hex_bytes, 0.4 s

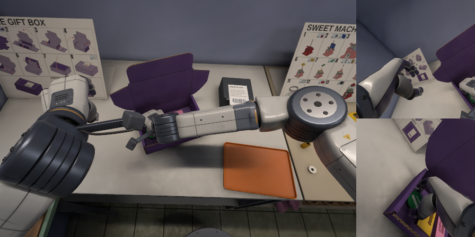R -82 612 293, 0 100 0, -53 0 85, 49, tips 16 13 125, 24 76 125, 6 80 125, -10 43 56, -22 42 51. L -188 340 232, -14 91 39, 32 41 -85, 39, tips 15 -20 125, 23 -74 126, 7 -74 125, -10 -40 66, -21 -39 59. Camera 631, 2 87 50, 100 -3 0

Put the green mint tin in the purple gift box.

7F87F46BC8008008004C77FE6FA80D8038E280D8008D580F8017F081C7FB7F380D9AA6917D070C80480FBFB80980180980080D8108038238078028068097FC7FF805
